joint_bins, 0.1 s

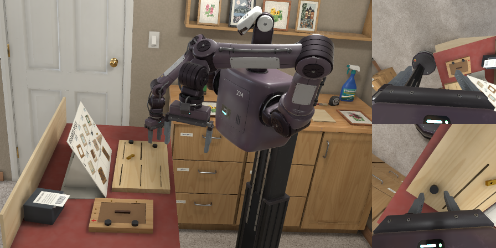R joints 61 113 -113 98 -40 5 -35, 144 -602 62, 0 0 -100, 94 33 0, 50. L joints 160 30 -136 111 -70 52 -160, 424 181 470, 0 0 -100, 70 -71 0, 110. Torso joints 872. Base. Camera 985 1108 1020, -47 -78 -41, -88 47 9

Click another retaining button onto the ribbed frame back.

128 127 127 128 129 128 128 116 128 128 128 128 128 128 128 255 128 128 128 128
